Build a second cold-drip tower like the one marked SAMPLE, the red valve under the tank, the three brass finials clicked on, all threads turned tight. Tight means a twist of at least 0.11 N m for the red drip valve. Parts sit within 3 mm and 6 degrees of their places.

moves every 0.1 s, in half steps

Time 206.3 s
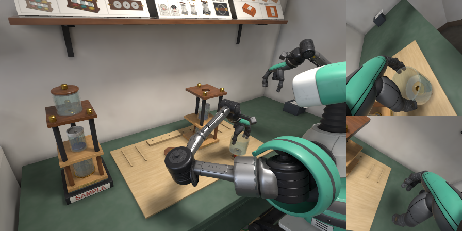C528 R624576482499600500462500592064t515507625i524586625m507587625r490540566l478539559e707573461 L584630447500600501421501439076t515497625i523406626m506406626r490457556l478458551e511609374

L503496499500376500500
L503498499500374500500
L503498499502374501500
L503502499502410501500
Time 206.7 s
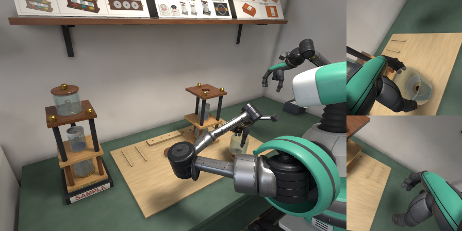C528 R624576482500600500462500592064t515507625i524586625m507587625r490540566l478539559e707573461 L584631446500600502503501400076t515497625i523406626m506406626r490457556l478458551e512607378

L502508501501460503500
L500510500499530502500
L498506499499586502500
L496506499500618500500
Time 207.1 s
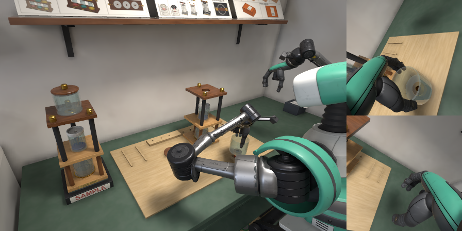C528 R625576482499600500462499592064t515507625i524586625m507587625r490540566l478539559e707573461 L584631446499600502476501403076t515497625i523406626m506406626r490457556l478458551e512607377

L496506499500622500500
L497506501498622499500
L497506501498622499500
L497506501498626499500
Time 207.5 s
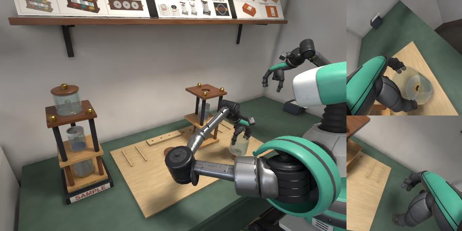C528 R625576482499600500462500592064t515507625i524586625m507587625r490540566l478539559e707573461 L584631446500600502412501452076t515497625i523406626m506406626r490457556l478458551e510608374

L497506501498630499500
L497500501498606499500
L499492502498558499500e524490540
L500490500500492500500e493490496
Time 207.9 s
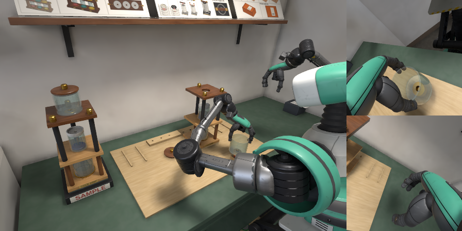C528 R625576482499600500462500592064t515507625i524586625m507587625r490540566l478539559e707573461 L584631447501600501400501508076t515497625i523406626m506406626r490457556l478458551e517609385

L501490498500428500500e466492452
L499494496500388500500
L499496496500376500500
L501498496502378501500e475492455
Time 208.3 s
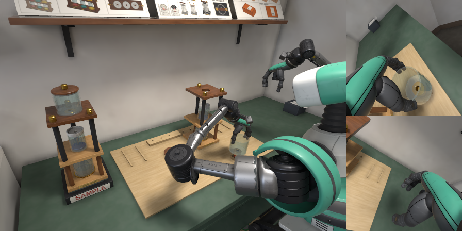C528 R625576482499600500462500592064t515507625i524586625m507587625r490540566l478539559e707573461 L584630446500600501420501440076t515497625i523406626m506406626r490457556l478458551e510607374

L503498499502380501500e494506485
L503496499500378500500
L503496499500374500500
L503498499502386501500
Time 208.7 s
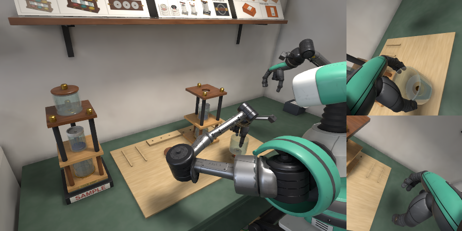C528 R624576482500600500462500592064t515507625i524586625m507587625r490540566l478539559e707573461 L584631446500600501481501402076t515497625i523406626m506406626r490457556l478458551e511607376

L503504499501430503500
L502510501501486503500
L500510500499554502500
L498506499497602501500
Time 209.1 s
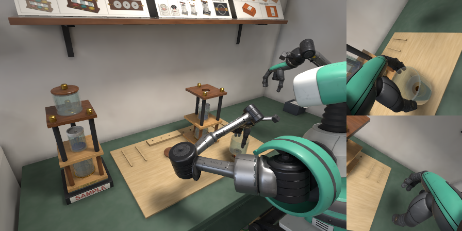C528 R625576482499600500462500592064t515507625i524586625m507587625r490540566l478539559e707572461 L584631446500600502498502400076t515497625i523406626m506406626r490457556l478458551e513608379

L496506499498624499500
L496506499498626499500
L498506499501626498500
L497506501499626497500
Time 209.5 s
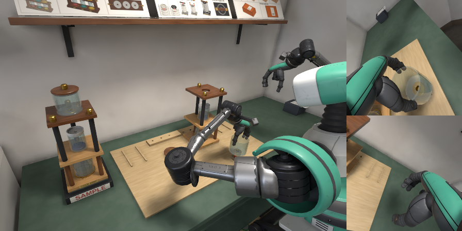C528 R625576482499600500462500592064t515507625i524586625m507587625r490540566l478539559e707573461 L584631447500600502417501444076t514497625i523406626m506406626r490457556l478458551e510609373

L497506501498628499500
L499504502498622499500
L500496500498582499500
L500490500498528499500
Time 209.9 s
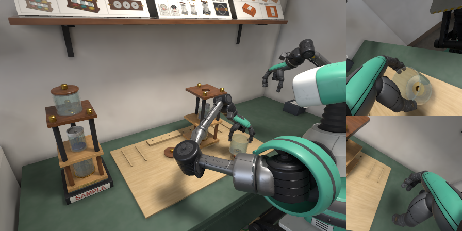C528 R625576482499600500462500592064t515507625i524586625m507587625r490540566l478539559e707573461 L584631447501600501400501507076t514497625i523406626m506406626r490457556l478458551e517610384

L499490497500458500500e478492473
L501492496502406501500
L499496496500380500500
L501496496500376500500
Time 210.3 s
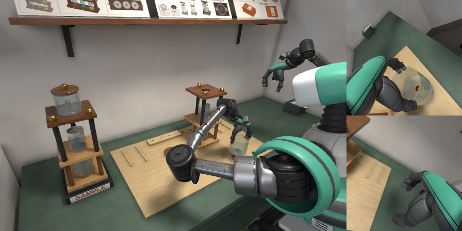C528 R624576482499600500462500592064t515507625i524586625m507587625r490540566l478539559e707573461 L584631447501600501414501449076t514497625i523406626m506406626r490457556l478458551e511608376

L503496499500378500500e485502469
L503498499502378501500
L503496499502376501500
L503496499501374503500
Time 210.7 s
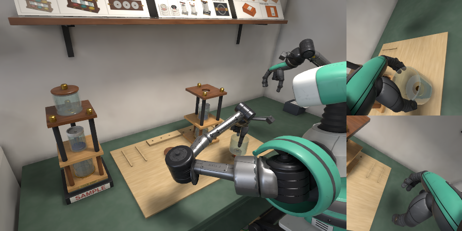C528 R624576482499600500462500592064t515507625i524586625m507587625r490540566l478539559e707572461 L584631446500600501481501402076t514497625i523406626m506406626r490457556l478458551e511608374

L502500501502406501500
L502510501
L500512500499522502500
L499506497497582501500
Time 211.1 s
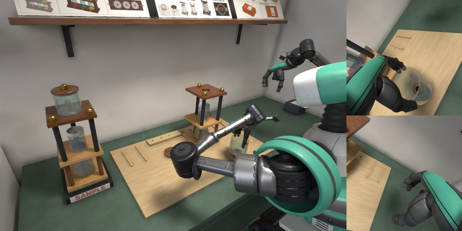C528 R625576482499600500462500592064t515507625i524586625m507587625r490540566l478539559e707572461 L584632447499600502498502400076t514497625i523406626m506406626r490457556l478458551e514608380

L496506499497618501500
L496506499498626499500
L498506499499626497500
L498506499499624497500
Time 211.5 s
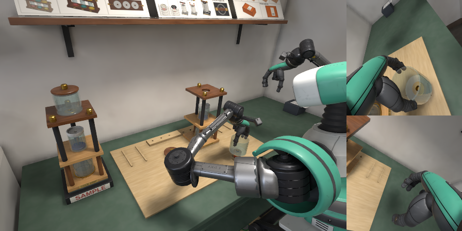C528 R625576482499600500462500592064t515507625i524586625m507587625r490540566l478539559e707573461 L584632447500600502424501435076t514497625i523406626m506406626r490457556l478458551e510609372

L497506501499626497500
L497506501498630499500
L499500502500606500500
L500492500500558500500
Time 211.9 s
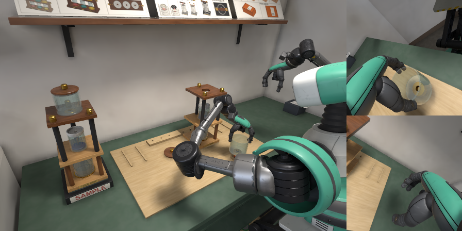C528 R625576482499600500462500592064t515507625i524586625m507587625r490540566l478539559e707573461 L584632447501600501400501501076t514497625i523406626m506406626r490457556l478458551e517610383

L501490498500492500500
L499490497500428500500
L499494496500388500500e454492431
L501496496500376500500
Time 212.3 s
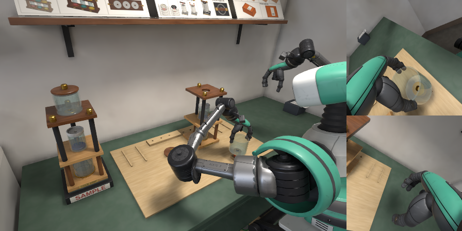C528 R624576482499600500462500592064t515507625i524586625m507587625r490540566l478539559e707573461 L584631447501600501410501457076t514497625i523406626m506406626r490457556l478458551e513610377

L503496497500376500500e476498458
L503496499500376500500e496510486
L503496499502376501500
L502496501501374503500
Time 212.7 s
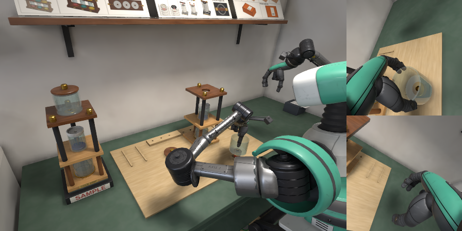C528 R625576482499600500462500592064t515507625i524586625m507587625r490540566l478539559e707572461 L584631446500600501472501404076t514497625i523406626m506406626r490457556l478458551e511610373

L502498501501388503500
L502506501502432501500
L500512500501494503500
L499510497499562502500
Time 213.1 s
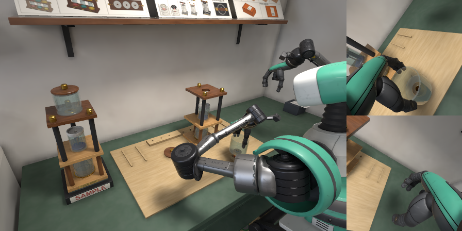C528 R625576482499600500462500592064t515507625i524586625m507587625r490540566l478539559e707572461 L584632447499600502504502400076t514497625i523406626m506406626r490457556l478458551e515610380

L497506497497606501500
L496506499498624499500
L497506501498626499500
L497506501498626499500
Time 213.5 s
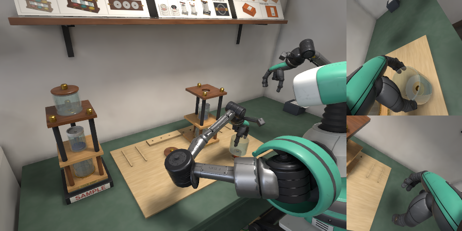C528 R625576482499600500462500592064t515507625i524586625m507587625r490540566l478539559e707572461 L584632446500600502430501429076t514497625i523406626m506406626r490457556l478458551e510610372

L497506501499626497500
L497506501499628497500
L499506502499620497500
L500504500500578500500
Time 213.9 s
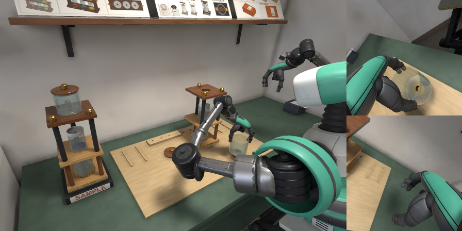C528 R625576482500600500462500592064t515507625i524586625m507587625r490540566l478539559e707572461 L584632447502600501400502502076t514497625i523406626m506406626r490457556l478458551e516611382

L500504500500534500500
hold
Lt503464496i499518500
hold
L500500500
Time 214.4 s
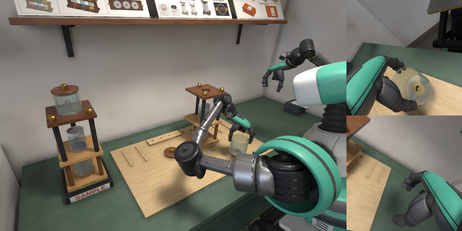C528 R625576482499600500462500592064t515507625i524586625m507587625r490540566l478539559e707572461 L584632447502600502400502509076t515497625i524406626m506406626r490457556l478458551e518611385

L500492500
L501490498499470502500e481492481
L501492498499420502500e461494448
L499496496500386500500e452494431
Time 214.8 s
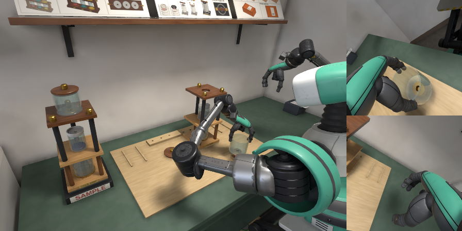C528 R625576482499600500462500592064t515507625i524586625m507587625r490540566l478539559e707573461 L584631447500600501401500486076t515497625i524406626m506406626r490457556l478458551e515610381

L499496496501376498500
L501496496502376501500e476498458
L503496499502376501500e498510489
L503496499502374501500
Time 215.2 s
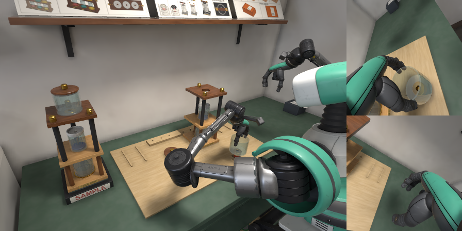C528 R625576482499600500462500592064t515507625i524586625m507587625r490540566l478539559e707572461 L584631446500600501445501417076t515497625i524406626m506406626r490457556l478458551e510610372

L503496499500372500500
L502500501502392501500
L502514501502438501500
L502520501501502503500
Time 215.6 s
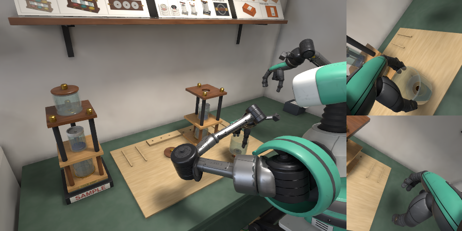C528 R625576482499600500462500592064t515507625i524586625m507587625r490540566l478539559e707573461 L584632447500600502511502401076t515497625i524406626m506406626r490457556l478458551e515611381

L499516497497566503500
L496516499497608501500
L496516499498626499500
L496516501498626499500
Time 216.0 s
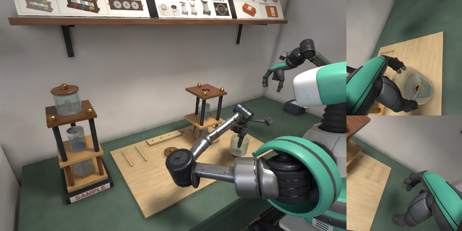C528 R625576481499600500462499592064t515507625i524586625m507587625r490540566l478539559e707573461 L584632446500600502463502407076t516497625i524406625m506406625r490457556l478458551e511611373

L497514501498626499500
L497514501498626499500
L497514501498630499500
L497510501498616499500
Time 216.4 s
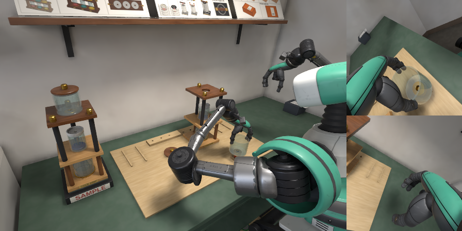C528 R625576482499600500462499592064t515507625i524586625m507587625r490540566l478539559e707573461 L584632447500600502403501477076t516497625i524406625m506406625r490457556l478458551e514611379

L500498500498574499500
L500490500498514499500
L499490497500446500500e474492466
L499492497500398500500e454490436
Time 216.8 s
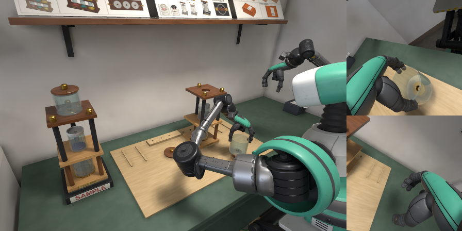C528 R625576482499600500462500592064t515507625i524586625m507587625r490540566l478539559e707573461 L584631447501600501400501493076t516497625i524406625m506406626r490457556l478458551e516611382

L500494494500378500500
L501496496500376500500
L503496499502376501500
L503498499502376501500
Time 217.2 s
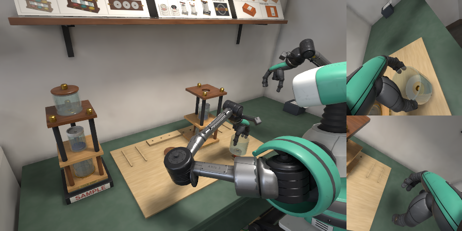C528 R625576482499600500462500592064t515507625i524586625m507587625r490540566l478539559e707573461 L584631446500600501430501428076t516497625i524406625m506406626r490457556l478458551e510608372

L503496499502374501500
L503498499502380501500
L502508501502418501500
L502520501499472502500
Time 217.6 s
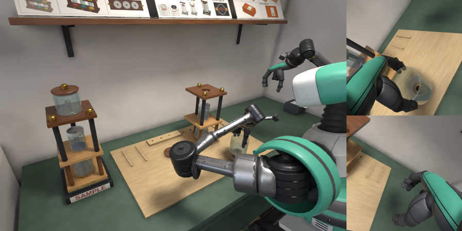C528 R625576482499600500462500592064t515507625i524586625m507587625r490540566l478539559e707573461 L584631446500600502509502400076t516497625i524406625m506406626r490457556l478458551e514607380

L500518500499542502500
L498516499497596501500
L496516499497620501500
L496514499498622499500
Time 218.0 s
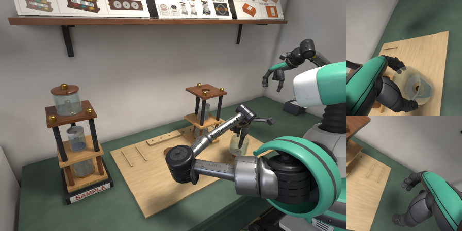C528 R625576481499600500462499592064t515507625i524586625m507587625r490540566l478539559e707573461 L584632446499600502472502404076t516497625i524406625m506406625r490457556l478458551e510608373

L498514499498620499500
L497514501498620499500
L497514501498624499500
L497514501498628499500
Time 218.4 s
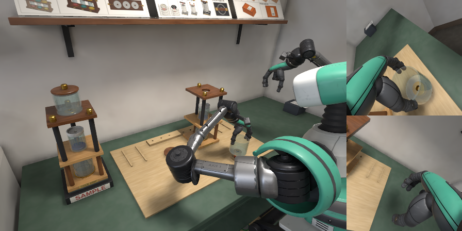C528 R625576482499600500462499592064t515507625i524586625m507587625r490540566l478539559e707573461 L584632447500600502411501454076t516497625i524406625m506406625r490457556l478458551e512609377

L497514501498602499500
L500514500498554499500e522498533
hold
hold
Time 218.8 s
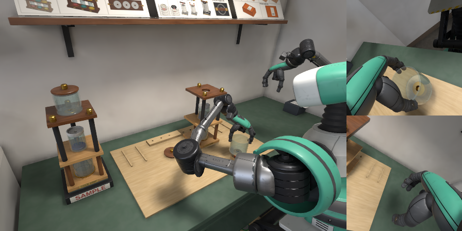C528 R625576482499600500462499592064t515507625i524586625m507587625r490540566l478539559e707573461 L584632447501600502400501508076t516497625i524406625m506407625r490457556l478458551e517608384

L498514499
L498508499
L498486499
L500460500
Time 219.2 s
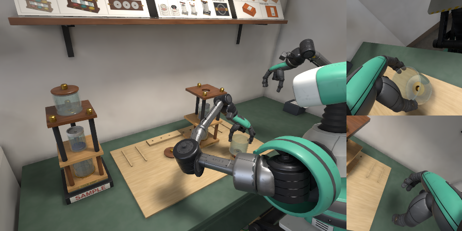C528 R625576482499600500462500592064t515507625i524586625m507587625r490540566l478539559e707573461 L584631446501600501400501508076t516497625i524406625m506406626r490457556l478458551e517608385

L506432500500496500500
L514414496500488500500
L526400492500476500500
L533394490500466500500e497444509
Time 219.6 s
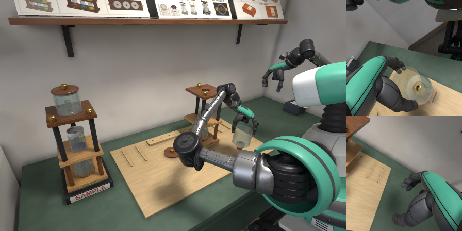C528 R625576482499600500462500592064t515507625i524586625m507587625r490540566l478539559e707573461 L586616446501600501400501500076t516497625i524406625m506406626r490457556l478458551e517602387

L536392489500460500500e497436508
L532394492500460500500e500436506
L523396493501460498500e502438505
L512400496501460498500e502438501
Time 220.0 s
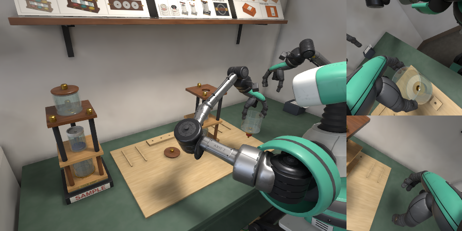C528 R625576482499600500462500592064t515507625i524586625m507587625r490540566l478539559e707572461 L592595445501600501404501473076t516497625i524406625m506406626r490457556l478458551e517589389

L496404499500458500500e498438493
L482406504500458500500e499436489
L464408507500460500500e496444482
L448408510500460500500e497442478
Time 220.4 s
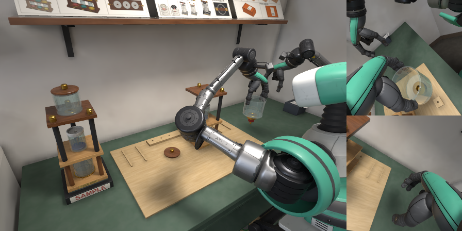C528 R625576482499600500462500592064t515507625i524586625m507587625r490540566l478539559e707573461 L589576445501600502415502447076t516497625i524406625m506406626r490457556l478458551e517577387

L430414514500460500500
L419420521502460501500
L415430532502460501500
L417438543500460500500
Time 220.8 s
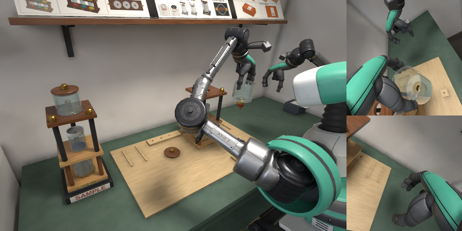C528 R625576482499600500462500592064t515507625i524586625m507587625r490540566l478539559e707572461 L574561449501600502433502426076t516497625i524406625m506406626r490457556l478458551e517568382

L422446556500460500500
L427454566499460502500
L431462578501460503500e533458514
L437472586501460503500
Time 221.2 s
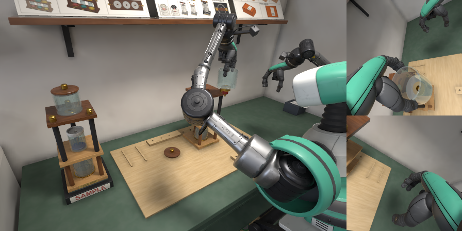C528 R625576482500600500462500592064t515507625i524586625m507587625r490540566l478539559e707572461 L559551461501600501456502410076t516497625i524406625m506406626r490457556l478458551e521560384

L440480596501458503500
L445486599501460503500
L448498594501464503500
L458514579501470503500
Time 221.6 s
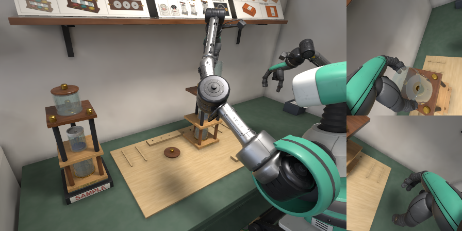C528 R625576482500600500462500592064t515507625i524586625m507587625r490540566l478539559e707573461 L547548480500600501482501402076t516497625i524406625m506406626r490457556l478458551e534553392

L475532548503480503500
L491544520
L499550504
L501544498e464524488
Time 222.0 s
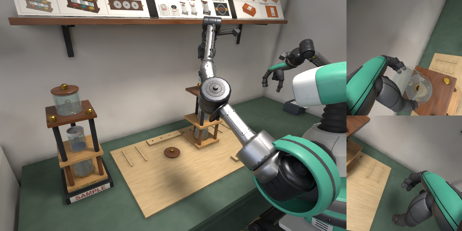C528 R625576482499600500462500592064t515507625i524586625m507587625r490540566l478539559e707573461 L544555486499600502491502400076t516497625i524406625m506406626r490457556l478458551e533557394

L501528498
hold
hold
hold
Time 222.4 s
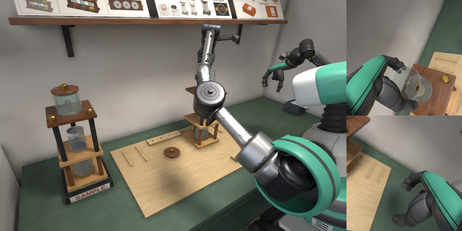C528 R625576482499600500462500592064t515507625i524586625m507587625r490540566l478539559e707573461 L544560486499600502490502400076t516497625i524406625m506406626r490457556l478458551e530559392

hold
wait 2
L503496499
hold
L501496498501500498500
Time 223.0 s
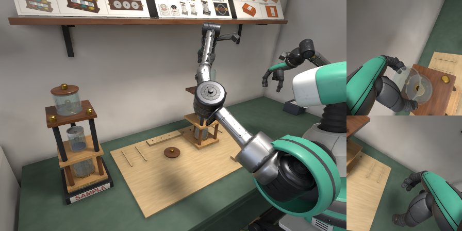C528 R625576482499600500462500592064t515507625i524586625m507587625r490540566l478539559e707573461 L544560486499600502490502400076t516497625i524406625m506406626r490457556l478458551e530559392

hold
hold
hold
L500504500499500502500t503464496m500517498
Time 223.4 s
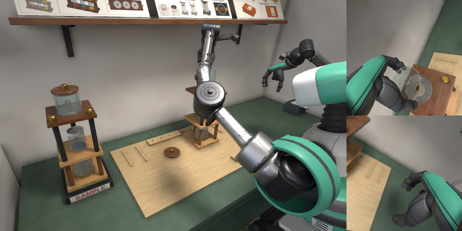C528 R624576482499600500462500592064t515507625i524586625m507587625r490540566l478539559e707573461 L544560486500600502490502401076t516497625i524406625m506406626r490457556l478458551e530559392

L502510501
L502516501
L501520498
L501526498
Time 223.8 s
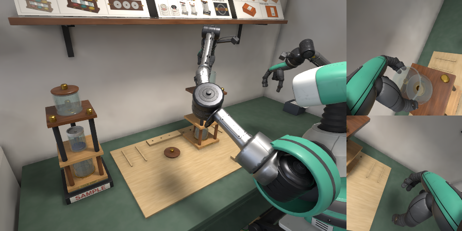C528 R625576482499600500462500592064t515507625i524586625m507587625r490540566l478539559e707573461 L544563486499600502490502400076t517497625i524406625m506407625r490457556l478458551e528561392

L501528498
L501518498
hold
hold
